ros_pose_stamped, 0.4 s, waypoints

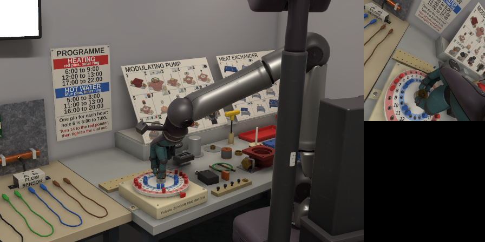R 293 334 85, 0 1 -100, 100 5 1, 19, tips 20 29 124, 24 61 125, 5 64 125, -10 43 56, -22 42 51. Base. Camera -823 703 585, 89 -35 -28, -36 -93 1
pose: {position: {x: 0.2935, y: 0.3345, z: 0.0846}, orientation: {x: -0.688, y: -0.726, z: -0.004, w: 0.001}}
gripper: {position: 0.0186}
thumb: {thumb_x: 0.0203, thumb_y: 0.0289, thumb_z: 0.1240}
index: {index_x: 0.0235, index_y: 0.0606, index_z: 0.1252}
middle: {middle_x: 0.0048, middle_y: 0.0643, middle_z: 0.1249}
ring: {ring_x: -0.0098, ring_y: 0.0430, ring_z: 0.0561}
little: {little_x: -0.0218, little_y: 0.0416, little_z: 0.0508}
base: {forward: 0.0000, left: 0.0000, turn_left: 0.000}

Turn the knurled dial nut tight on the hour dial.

pose: {position: {x: 0.2945, y: 0.3353, z: 0.0847}, orientation: {x: -0.687, y: -0.727, z: -0.001, w: 0.000}}
gripper: {position: 0.0000}
thumb: {thumb_x: 0.0183, thumb_y: 0.0526, thumb_z: 0.1157}
index: {index_x: 0.0214, index_y: 0.0478, index_z: 0.1204}
middle: {middle_x: 0.0056, middle_y: 0.0518, middle_z: 0.1193}
ring: {ring_x: -0.0101, ring_y: 0.0424, ring_z: 0.0560}
little: {little_x: -0.0215, little_y: 0.0416, little_z: 0.0507}
base: {forward: 0.0001, left: -0.0001, turn_left: -0.001}
